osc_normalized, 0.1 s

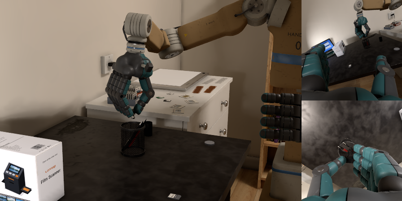R 509 -558 900, 12 -7 -99, 76 -64 14, 23, tips 0 -32 180, 43 16 183, 14 16 183, -14 16 183, -43 16 183. L 627 -89 951, 4 -100 -7, -92 -1 -39, 156, tips 0 97 180, 43 -93 183, 14 -93 183, -14 -93 183, -43 -93 183. Camera 1678 13 1282, -89 -38 -27, -39 92 0

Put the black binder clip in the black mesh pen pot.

[0.003, 0.003, -0.037, 0.000, 0.000, 0.000, 0.89, 0.000, 0.000, 0.000, 0.000, 0.000, 0.000, 0.000, 0.000, 0.000, 0.000, 0.000, 0.000, 0.000, 0.000, 0.000, 0.000, 0.000, 0.000, 0.000, 0.000, 0.000, -1.00, 0.000, 0.000, 0.000, 0.000, 0.000, 0.000, 0.000, 0.000, 0.000, 0.000, 0.000, 0.000, 0.000, 0.000, 0.000]
